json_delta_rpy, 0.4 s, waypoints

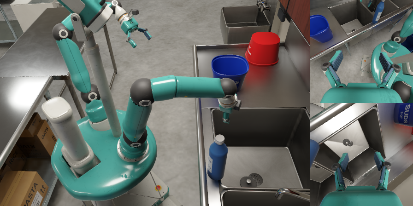R 401 -438 1102, 41 13 -90, 85 31 43, 71. L 362 79 1262, 7 -78 -62, -99 -14 6, 96. Camera -282 -862 1902, 42 60 -68, 76 -65 -10

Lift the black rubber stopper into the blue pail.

{"right": {"position": {"x": 28.0, "y": -17.4, "z": -52.9}, "rotation": {"roll": -12.0, "pitch": 6.2, "yaw": 24.8}, "grip": 0.69}}
